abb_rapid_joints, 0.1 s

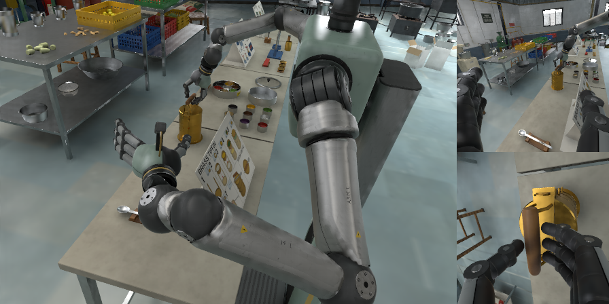R joints 85 68 -103 102 -53 -17 -61, 578 -398 226, 39 0 -92, -92 0 -39, 24, tips 0 -21 145, 23 20 147, 0 20 147, -23 20 147. L joints -31 47 55 123 -62 45 133, 404 330 499, 49 -87 -7, -86 -47 -18, 126, tips 0 76 145, 23 -74 147, 0 -74 147, -23 -74 147. Torso joints 883. Base. Camera 133 847 888, 15 -79 -59, -96 -25 9
T_ROB_R: MoveAbsJ [85.3,67.9,-103.1,101.6,-53.2,-17.0,-61.1], vmax, fine, tool0;
T_ROB_R: g_MoveTo 23.6;
T_ROB_R: Set_thumb [0.0,-21.2,144.8];
T_ROB_R: Set_index [23.0,20.1,147.1];
T_ROB_R: Set_middle [0.0,20.1,146.7];
T_ROB_R: Set_ring [-23.0,19.7,147.0];
T_ROB_L: MoveAbsJ [-30.6,47.5,54.7,122.5,-62.5,44.6,133.0], vmax, fine, tool0;
T_ROB_L: g_MoveTo 126.1;
T_ROB_L: Set_thumb [0.0,75.7,144.9];
T_ROB_L: Set_index [23.0,-74.1,146.5];
T_ROB_L: Set_middle [0.0,-74.1,146.5];
T_ROB_L: Set_ring [-23.0,-74.1,146.5];
Set_torso [883.2];
Set_base [0.0,0.0,0.0];

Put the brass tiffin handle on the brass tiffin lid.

T_ROB_R: MoveAbsJ [87.2,69.5,-101.9,104.8,-56.4,-17.3,-59.9], vmax, fine, tool0;
T_ROB_R: g_MoveTo 44.6;
T_ROB_R: Set_thumb [0.0,-33.1,144.8];
T_ROB_R: Set_index [23.0,30.1,147.1];
T_ROB_R: Set_middle [0.0,31.1,146.7];
T_ROB_R: Set_ring [-23.0,30.7,147.0];
T_ROB_L: MoveAbsJ [-30.7,47.4,54.8,122.6,-62.5,44.7,133.0], vmax, fine, tool0;
